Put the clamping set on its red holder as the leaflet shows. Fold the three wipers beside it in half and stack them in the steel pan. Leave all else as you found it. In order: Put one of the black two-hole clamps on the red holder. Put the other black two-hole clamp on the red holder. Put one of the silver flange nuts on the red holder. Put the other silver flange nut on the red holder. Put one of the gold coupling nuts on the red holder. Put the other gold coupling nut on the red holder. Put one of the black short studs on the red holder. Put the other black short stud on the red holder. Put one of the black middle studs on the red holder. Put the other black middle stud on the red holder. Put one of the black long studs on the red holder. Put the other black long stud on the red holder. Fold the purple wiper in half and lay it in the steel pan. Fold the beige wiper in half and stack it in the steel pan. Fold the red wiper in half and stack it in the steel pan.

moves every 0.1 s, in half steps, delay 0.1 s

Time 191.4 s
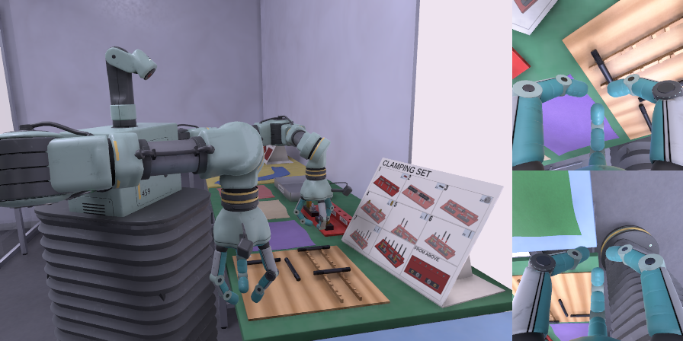C511 R492582395501600500409500541025t500479647i518511647m482510647e426522369 L542602518502600501517500401026t500522632i518489633m482489632e519535585

L496544498
hold
L497510501
hold
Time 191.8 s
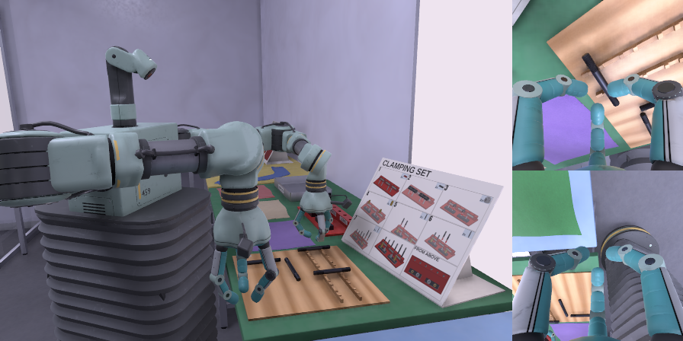C511 R492582395501600500409500541025t500479647i518511647m482510647e426521369 L541609517500600500516500401026t500522632i518489633m482489632e520540583

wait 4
L498498504
L500498504
hold
hold
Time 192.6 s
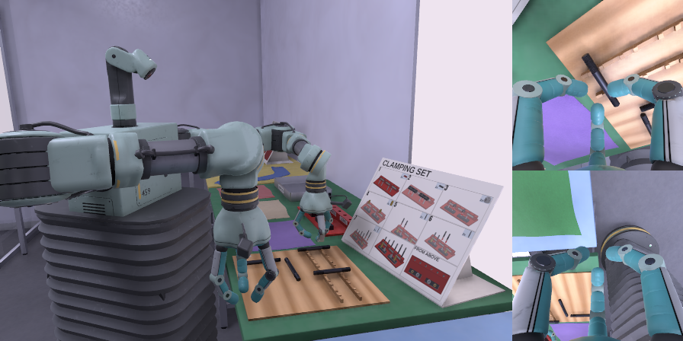C511 R492582395501600500409500541025t500479647i518511647m482510647e426521369 L541609517500600500516500401026t500522632i518489633m482489632e520540584

hold
Li499501499
L497500501t500498499i496502498m503502499
L497502501t500500501i500501500m499500500
L497504501t500498499i498502499m502502499
L497506501t500500501i501499501m499500501
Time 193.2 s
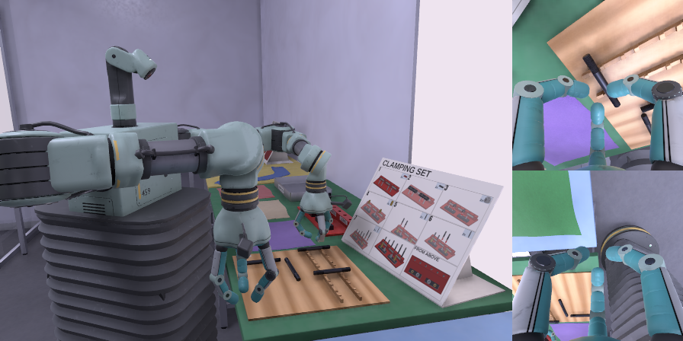C511 R492582395501600500409500541025t500479647i518511647m482510647e426521369 L542610517500600500516500401023t500521632i516490632m483490632e520540584

L497508501
L497510501i501499501
L497510501
L497510501
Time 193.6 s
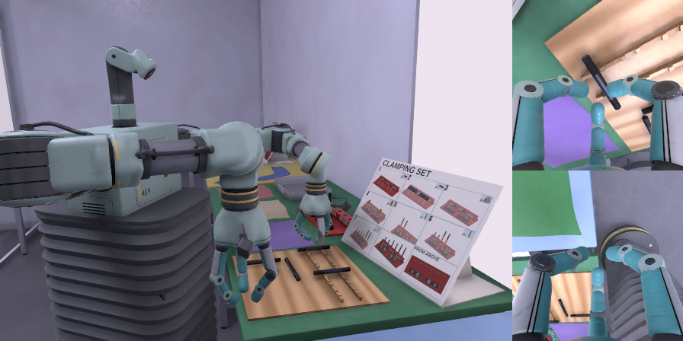C511 R492582395501600500409500541025t500479647i518511647m482510647e426521369 L541611517500600500516500401024t500521633i517490632m482490633e520541584

L497510501
L497510501
L497512501
L497512501
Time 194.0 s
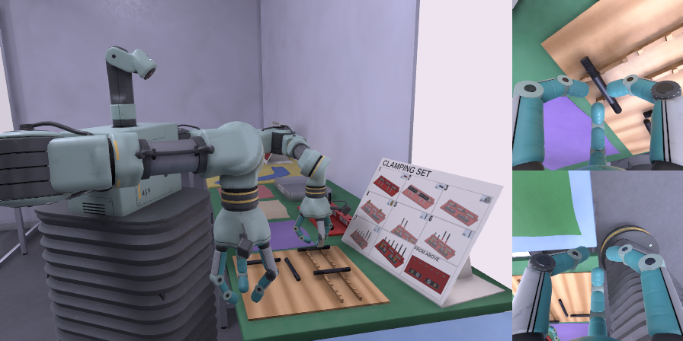C511 R492582395501600500409500541025t500479647i518511647m482510647e426521369 L541613517500600500516500401024t500521633i517490633m482490633e520543584

L497512501
L497510501
L499508502
L499506502
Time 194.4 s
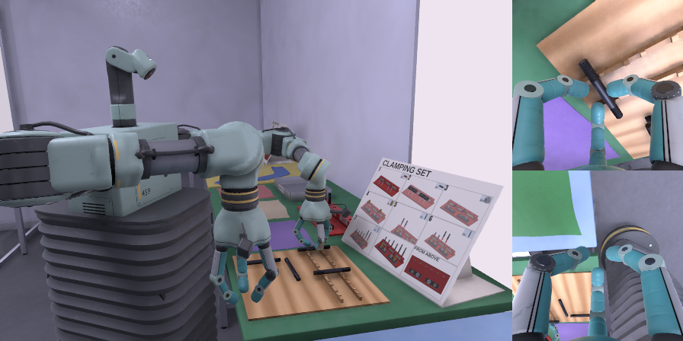C511 R492582395501600500409500541025t500479647i518511647m482510647e426521369 L541616517500600500516500401024t500521633i517490633m482490633e520544583

L499504502
L497504501
hold
hold
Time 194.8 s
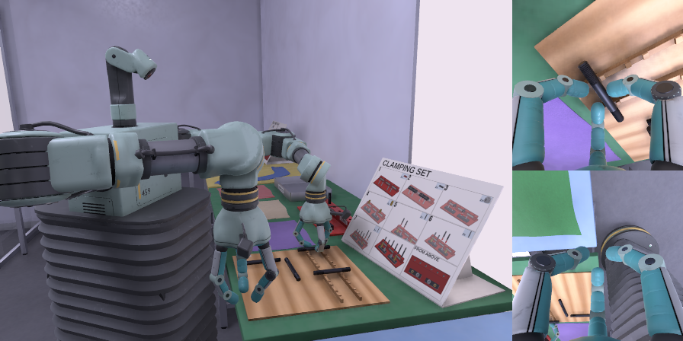C511 R492582395501600500409500541025t500479647i518511647m482510647e426521369 L541617517500600500516500401024t500521633i517490633m482490633e520545583

hold
Lt500494500i496502500m505502500
hold
Lm505503500
Lt500502500i496502501m505503500
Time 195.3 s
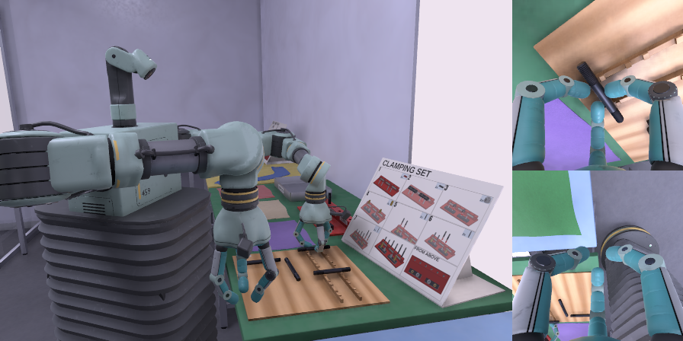C511 R492582395501600500409500541025t500479647i518511647m482510647e426521369 L541617517501600500516500401018t500517633i515491632m485491633e520545583

Lt500502499i496503500
Lm505503499
Li496503500m505503499
Li496503501m505503500
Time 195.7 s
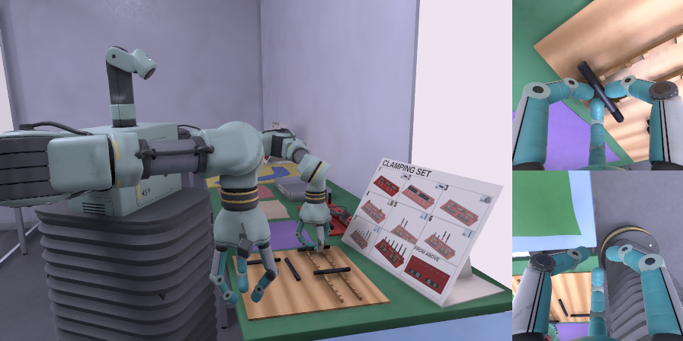C511 R492582395501600500409500541025t500479647i518511647m482510647e426521369 L541617517500600500516500401013t500518633i511493632m490493633e520545583

Lm504503500
Li496503500m504504499
Li495503500
Lt500497499i498502498m503503497
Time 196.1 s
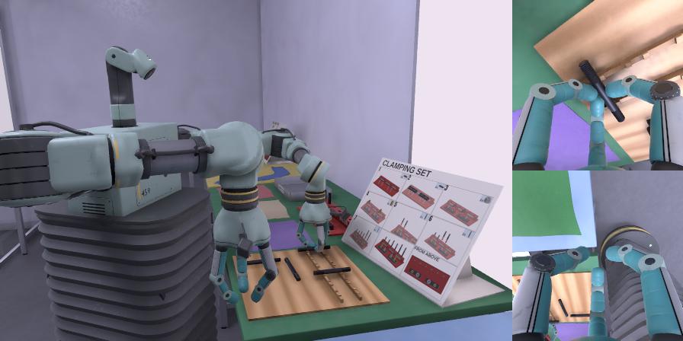C511 R492582395501600500409500541025t500479647i518511647m482510647e426521369 L541617517501600500516500401008t500519633i508495633m493495634e520545583

Lt500496498i497502496m504503496
hold
Lt500496498
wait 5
L499500502
hold
L499502502
L499504502
hold
L499504502
hold
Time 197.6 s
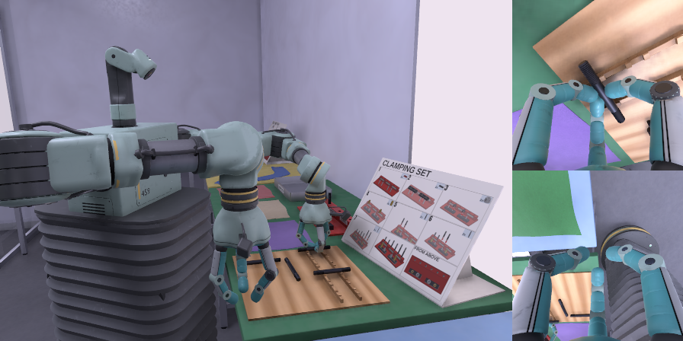C511 R492582395501600500409500541025t500479647i518511647m482510647e426521369 L541618517501600500516500401006t500518632i507495632m494496632e520546583

hold
Lt500495498i496503497m505504496
Li495504497m506504496
Lt500494497i494504496m506505495
Lm507505495
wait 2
L497500501
L499496502
L499492502
L499486502t500495498i495504496m506505496
L497482501t500496499i497503498m504504497
L497480501
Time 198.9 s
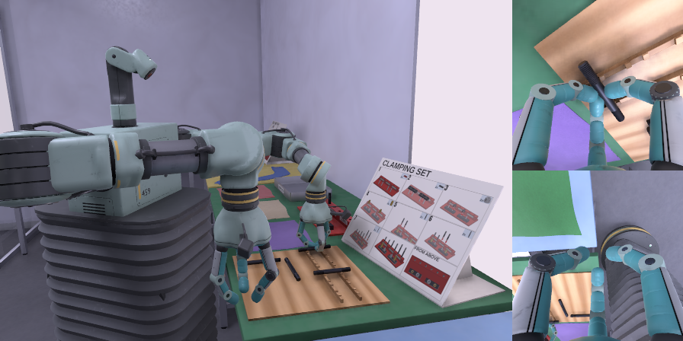C511 R492582395500600500409500541025t500479647i518511647m482510647e426522369 L541617517500600500516500401006t500518632i507495632m495496633e520545583

L497480501
L499480502i496503497
L499484502
L499486502
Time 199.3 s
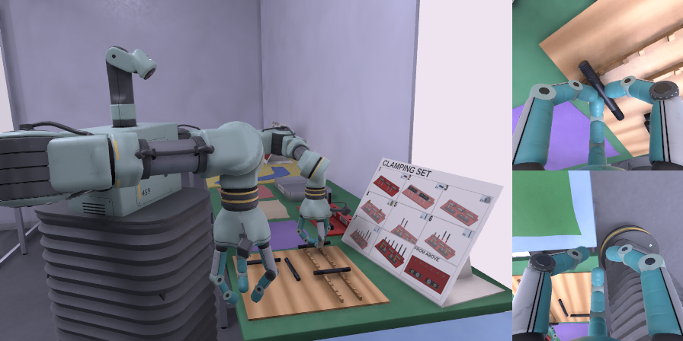C511 R492582395501600500409500541025t500479647i518511647m482510647e426521369 L541614517501600500516500401006t500518633i507495632m495495633e520544584

L497492501
hold
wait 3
L495498504
L494500508499500502500
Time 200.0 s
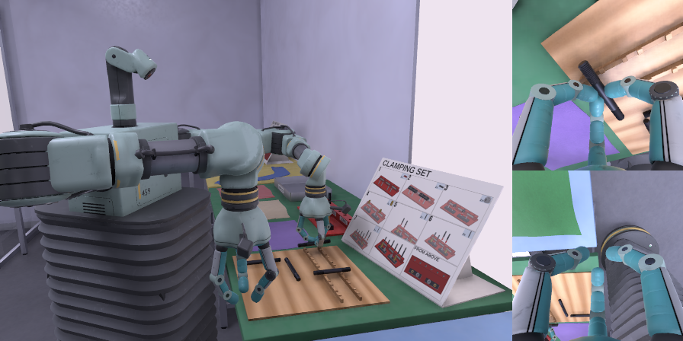C511 R492582395501600500409500541025t500479647i518511647m482510647e426521369 L541613517500600500516500401006t500518633i507495632m495495633e520543584

L493500512
L493500512
L492500511
L491502513
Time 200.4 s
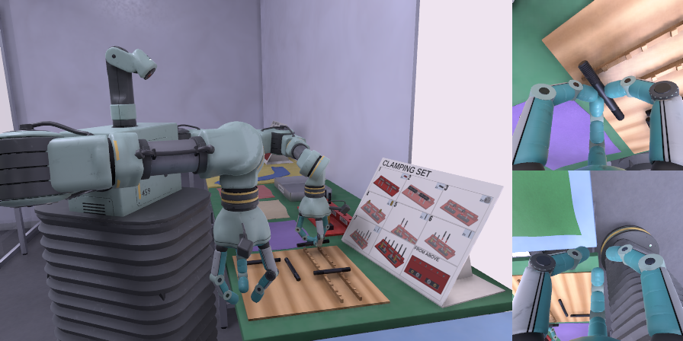C511 R492582395501600500409500541025t500479647i518511647m482510647e426521369 L541613518500600500516500401006t500518633i507495632m495495633e519543585

L491504513
L491504513502500501500
L493506510
L494508508
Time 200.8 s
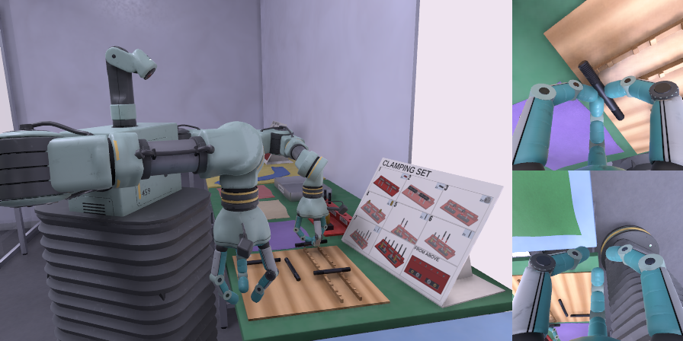C511 R492582395501600500409500541025t500479647i518511647m482510647e426521369 L539615520500600500516500401006t500518633i507495632m495495633e519544587

L497510505
L498508504
L499506502
L497504501
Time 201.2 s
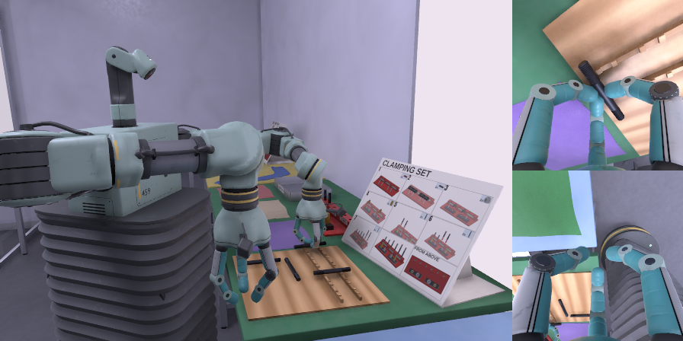C511 R492582395501600500409500541025t500479647i518511647m482510647e426521369 L539616521499600500516500401006t500518633i507495632m495495633e519545588

L497504501
hold
hold
L497496501
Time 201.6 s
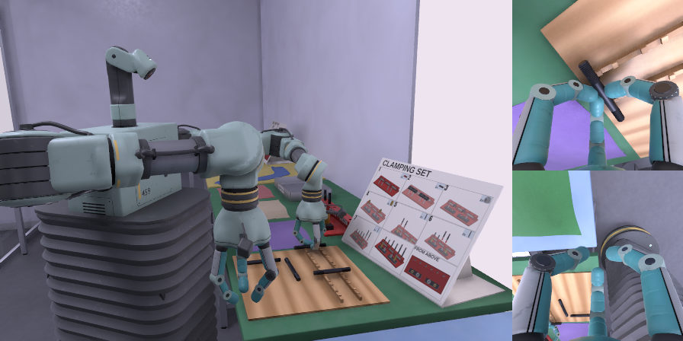C511 R492582395501600500409500541025t500479647i518511647m482510647e426521369 L539617521499600500516500401006t500518633i507495632m495495633e518545587

hold
hold
L499498502
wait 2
Li497503497m503503497
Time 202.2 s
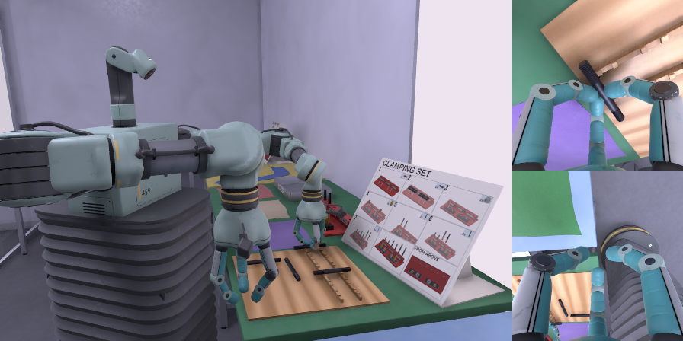C511 R492582395500600500409500541025t500479647i518511647m482510647e426521369 L539617521499600500516500401006t500518633i507495632m495495633e518545588

Lt500498499i501500499m498500498
Lt500500499i507497500m492497500
Lt500501500i510495500m489495500
Lt500502500i510496501m490496501
hold
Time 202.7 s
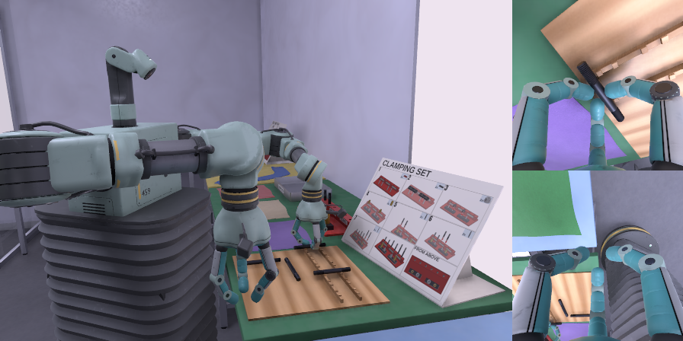C511 R492582395501600500409500541025t500479647i518511647m482510647e426521369 L539617521499600500516500401016t500518632i513492632m487492632e518545588

Lt500501500i502499500
hold
hold
Lm500500499
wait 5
L500500500
L500502500498500499500
L502504501
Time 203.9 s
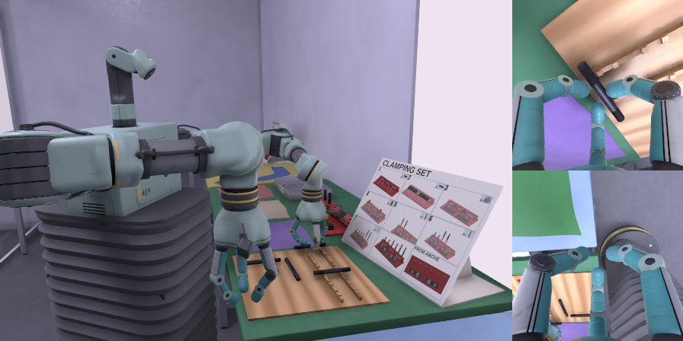C511 R492582395501600500409500541025t500479647i518511647m482510647e426521369 L539617521499600500516500401023t500520632i517490632m483490632e518545588

L502504501
L502502501
L502502501501500498500
hold
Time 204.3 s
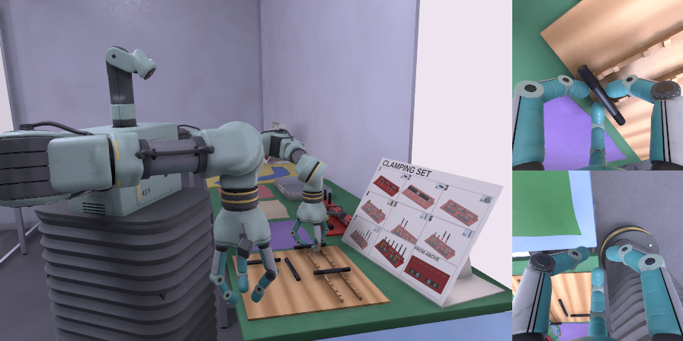C511 R492582395501600500409500541025t500479647i518511647m482510647e426521369 L539619521499600500516500401023t500520632i517490632m483490632e518546588

hold
hold
Lt500498500i498501500m502501500
Lt500495500i496502500m504502500
hold
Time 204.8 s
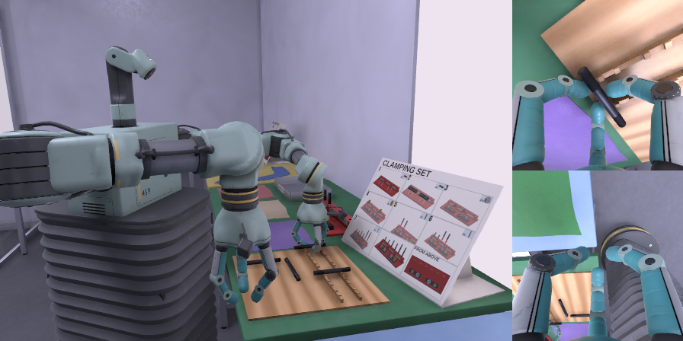C511 R492582395501600500409500541025t500479647i518511647m482510647e426521369 L540619521500600500516500401023t500520632i517490632m483490632e518546587

Lt500496500i496502500m504502500
Lt500502500i496503500m499500500
Li496503500m499500500
Li496504500
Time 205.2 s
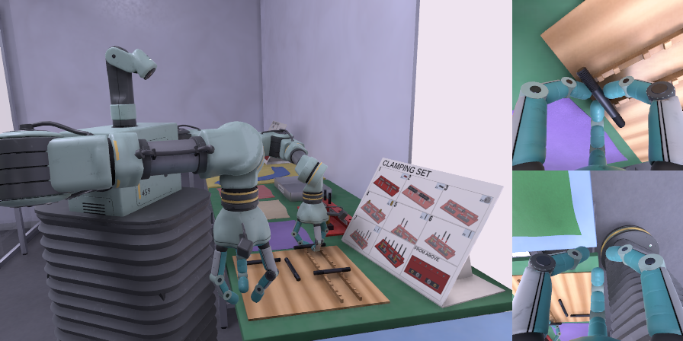C511 R492582395501600500409500541025t500479647i518511647m482510647e426521369 L540619521500600500516500401016t500516633i513491633m486492633e518546587

Lt500498499i499501499m501501500
Lt500495498i498502497m504502498
Lt500493497i496503496m507504496
Lt500494496i494504495m507504495
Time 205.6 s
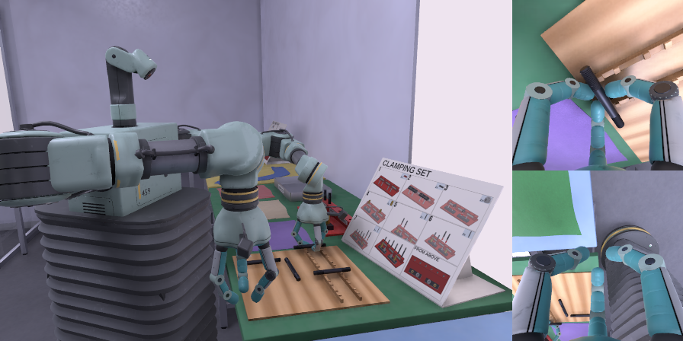C511 R492582395501600500409500541025t500479647i518511647m482510647e426521369 L540619521500600500516500401014t500518633i510493633m486492632e518546587

Lm504504497
Lt500494497i495505497
Li497505498m501504499
Li498505498
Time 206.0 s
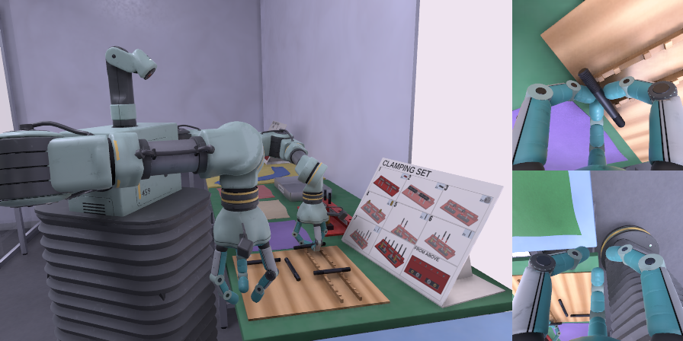C511 R492582395501600500409500541025t500479647i518511647m482510647e426521369 L540619521500600500516500401009t500516632i508493631m491493630e518546587

hold
hold
L497494501t500492495i497506496m503504498
L497492501t500490494i494508494m506506496
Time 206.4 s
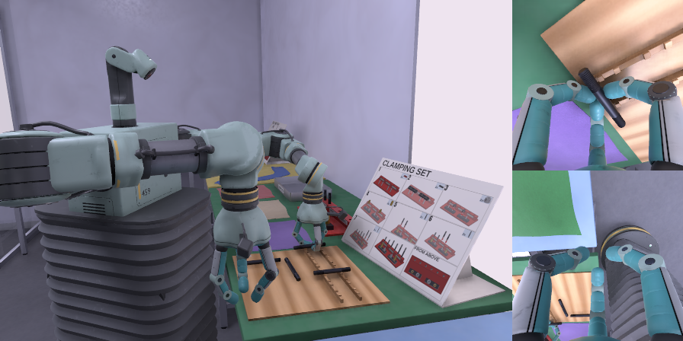C511 R492582395501600500409500541025t500479647i518511647m482510647e426521369 L540619521500600500516500401009t500516633i507494631m490493630e518546587

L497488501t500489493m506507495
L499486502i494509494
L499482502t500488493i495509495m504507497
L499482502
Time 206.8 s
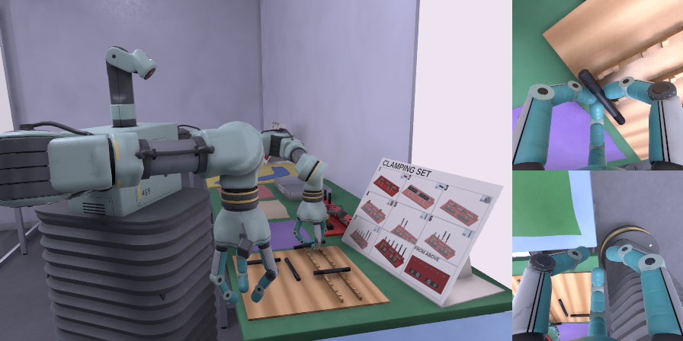C511 R492582395501600500409500541025t500479647i518511647m482510647e426521369 L540617521500600500516500401007t500516633i506494630m492494630e518546587

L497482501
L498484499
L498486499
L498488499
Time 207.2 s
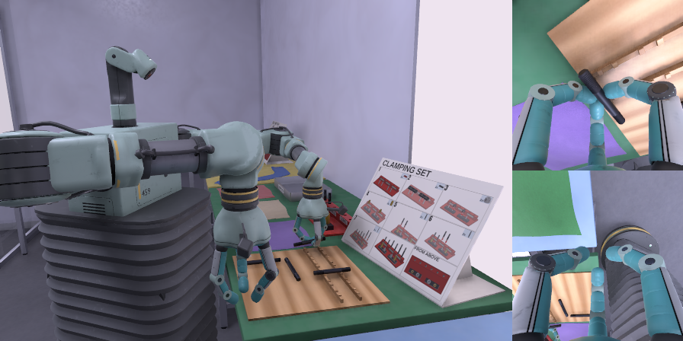C511 R492582395501600500409500541025t500479647i518511647m482510647e426521369 L540615521500600500516500401006t500516633i506494631m492494630e518544588

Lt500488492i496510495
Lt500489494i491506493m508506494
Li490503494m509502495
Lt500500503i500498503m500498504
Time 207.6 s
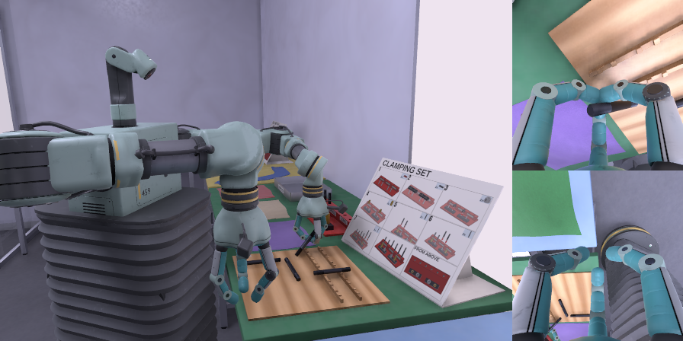C511 R492582395501600500409500541025t500479647i518511647m482510647e426521369 L540614521500600500516500401000t500509629i506498629m493498629e519544588

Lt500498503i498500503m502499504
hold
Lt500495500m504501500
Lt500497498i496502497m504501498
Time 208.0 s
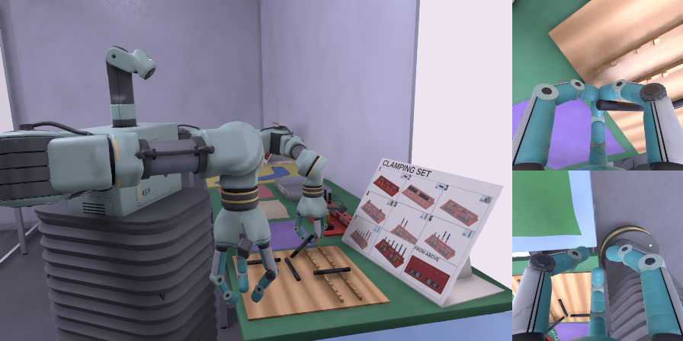C511 R492582395501600500409500541025t500479647i518511647m482510647e426521369 L540614521500600500516500401000t500509634i506497634m493497634e519544588

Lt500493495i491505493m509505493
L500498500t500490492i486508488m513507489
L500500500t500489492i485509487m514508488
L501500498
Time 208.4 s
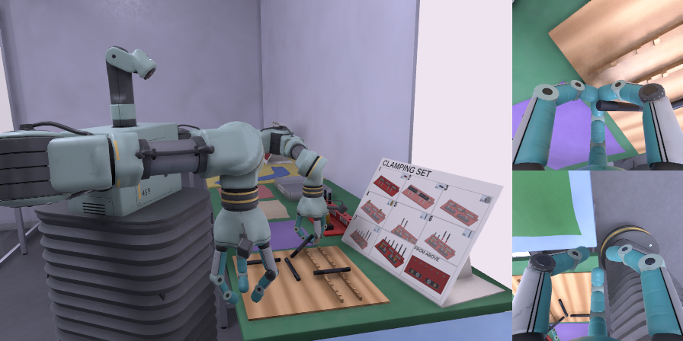C511 R492582395501600500409500541025t500479647i518511647m482510647e426521369 L540614521500600500516500401000t500508633i506496634m494497633e519544588

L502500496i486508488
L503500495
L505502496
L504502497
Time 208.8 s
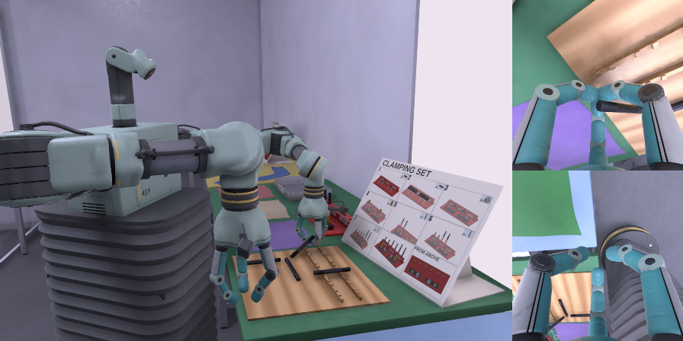C511 R492582395501600500409500541025t500479647i518511647m482510647e426521369 L540615520500600500516500401000t500507633i505497633m494497633e519544587

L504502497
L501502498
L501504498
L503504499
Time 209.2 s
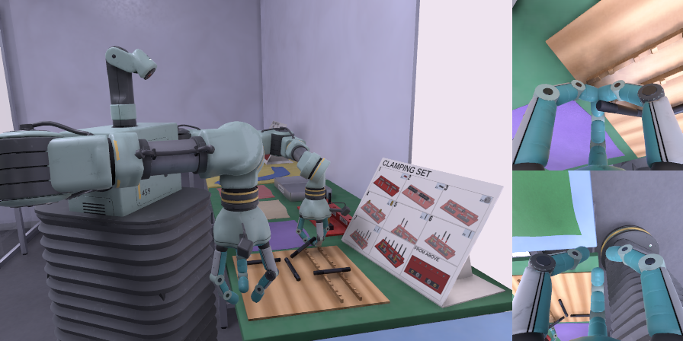C511 R492582395501600500409500541025t500479647i518511647m482510647e426521369 L541616520500600500516500401000t500507633i505497633m494497633e519545586

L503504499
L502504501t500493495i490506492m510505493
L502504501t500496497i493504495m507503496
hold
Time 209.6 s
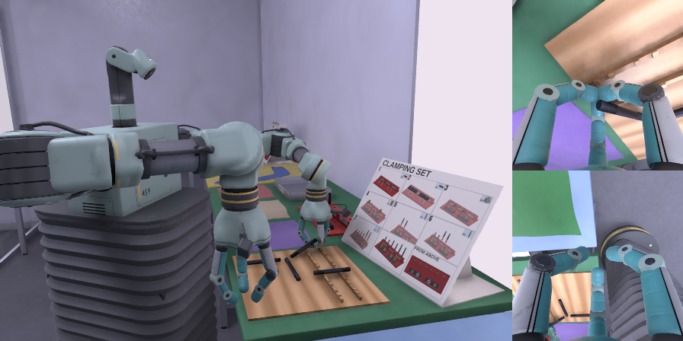C511 R492582395501600500409500541025t500479647i518511647m482510647e426521369 L542617519500600500516500401000t500507633i505497633m494497633e519545585

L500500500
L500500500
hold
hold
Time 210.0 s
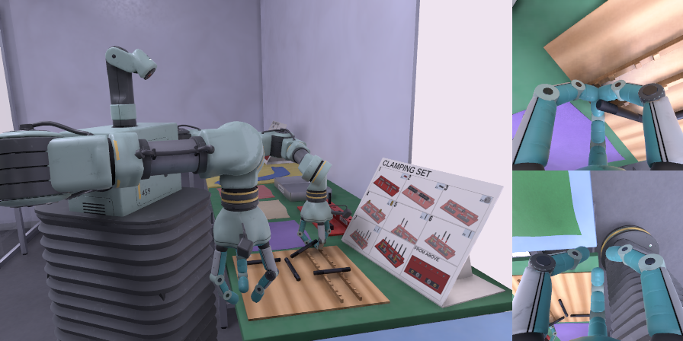C511 R492582395501600500409500541025t500479647i518511647m482510647e426521369 L542617519500600500516500401000t500508633i506497634m494497633e519546585

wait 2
Lt500498498i496502496m504502497
Lt500503499i502498498m498498499
Lt500506500i506496499m494496500
Lt500506500i506496500m494496500
Lt500504500i505497500
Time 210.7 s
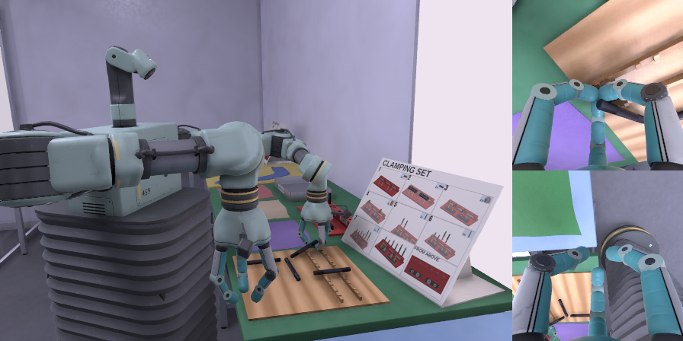C511 R492582395501600500409500541025t500479647i518511647m482510647e426521369 L542617519500600500516500401002t500510633i508496632m492496632e519546585

hold
hold
Lt500501500i502499500m498499500
hold
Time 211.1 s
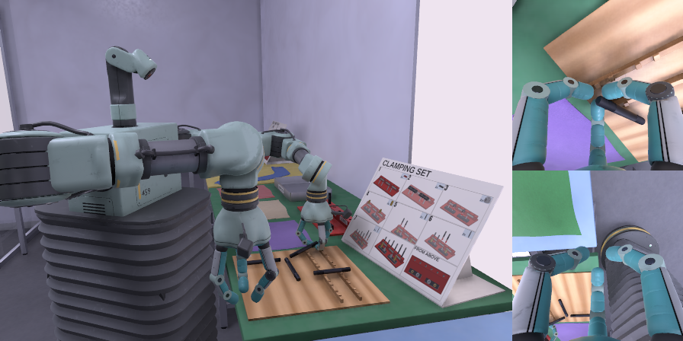C511 R492582395501600500409500541025t500479647i518511647m482510647e426521369 L542617519500600500516500401012t500515633i512493632m488493633e519546585

Lt500503500i502499500m498499500
Li502499500m498499500
hold
hold
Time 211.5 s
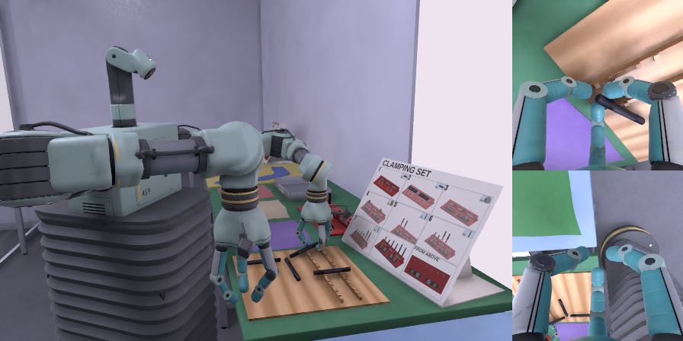C511 R492582395501600500409500541025t500479647i518511647m482510647e426521369 L542617519500600500516500401017t500517633i514492632m486492633e519546585

Lt500502500i502499500m498499500
hold
Lt500503500i502499500m498499500
Li502499500
Lt500503500i503499500m498498500
Li502499500
Lt500501500
hold
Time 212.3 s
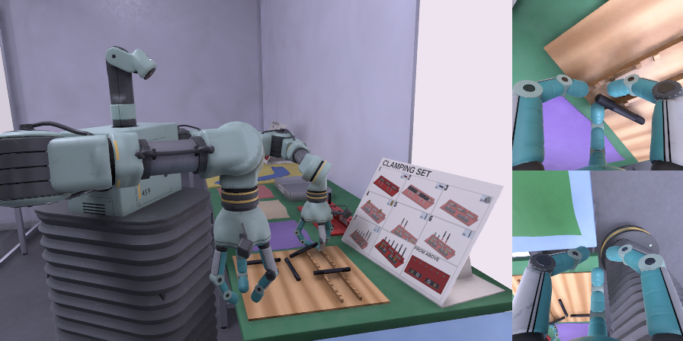C511 R492582395501600500409500541025t500479647i518511647m482510647e426521369 L542617519500600500516500401026t500521633i518490632m482490633e519546585

Lt500501500i502499500m498499500
hold
Li501499500
Lt500501500
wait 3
L496496500501496498500
L494496499504492497500
L491494500507488495500
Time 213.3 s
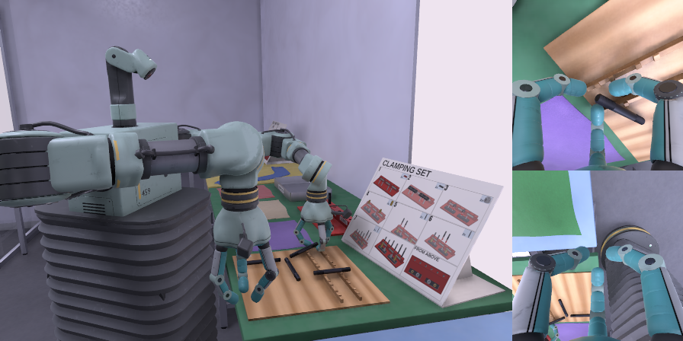C511 R492582395501600500409500541025t500479647i518511647m482510647e426521369 L542617519500600500517500401031t500523633i520488633m480488633e519546585

L491494500510486494500
L490494497512484495500
L488494496512484495500
L488492496514482496500
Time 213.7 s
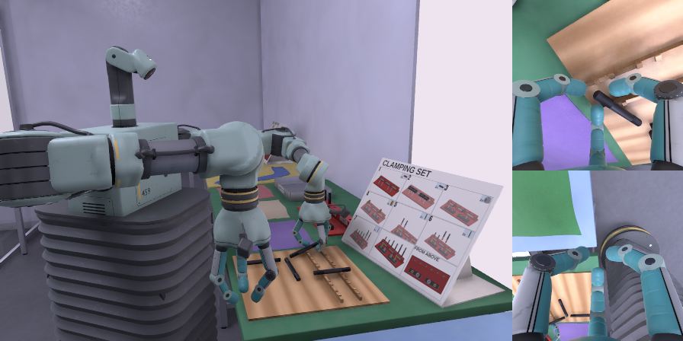C511 R492582395501600500409500541025t500479647i518511647m482510647e426521369 L541617519503600505525505403031t500523633i520488633m480488633e520544583

L488494498514482496500
L490492497513482493500
L488494498513484493500
L488494496513484493500
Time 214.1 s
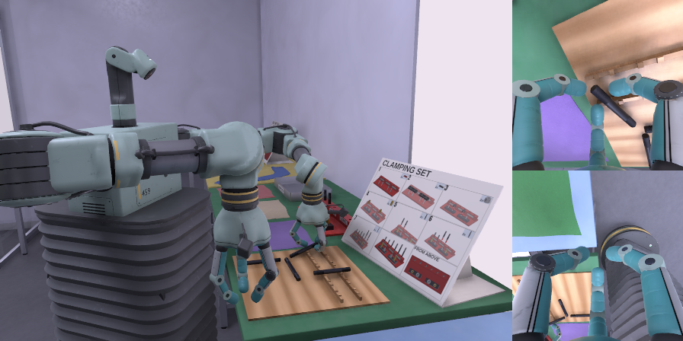C511 R492582395501600500409500541025t500479647i518511647m482510647e426521369 L540616519504599513534510406031t500523633i520488633m480488633e522541578

L488494498512484495500
L488494496512482495500
L489496499509486496500
L488498496506490497500
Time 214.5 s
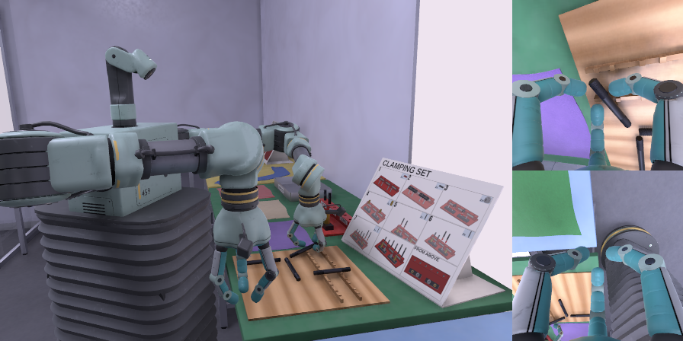C511 R492582395501600500409500541025t500479647i518511647m482510647e426521369 L538616518507598521544516412031t500523633i520488633m480488633e523538573

L486502497
L487504495
L488504498
L489506499
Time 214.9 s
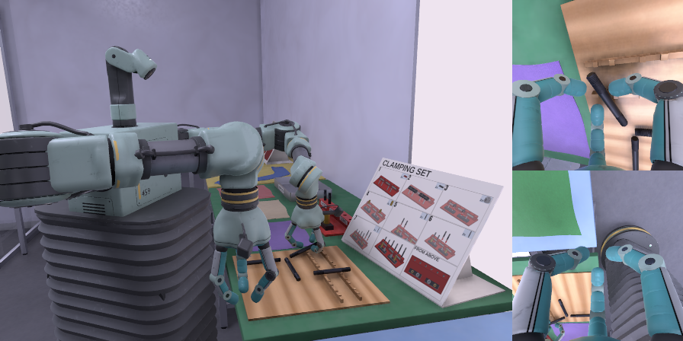C511 R492582395501600500409500541025t500479647i518511647m482510647e426521369 L536616517507597524548518414031t500523633i520488633m480488633e523537570

L493504501
L495504502
hold
L499500502
